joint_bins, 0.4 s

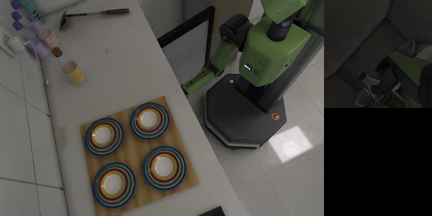R joints -3 9 109 -20 92, 583 -178 191, 79 60 -12, 60 -79 6, 41, tips 15 19 124, 24 75 126, 6 75 126, -10 41 66. Torso joints 332. Base. Camera 714 230 1254, -19 -38 -90, -75 65 -11

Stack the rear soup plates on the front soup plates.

135 130 112 137 37 73 128 129 127 128 127 128 128 126 127 128 127 128 128 128 128 128
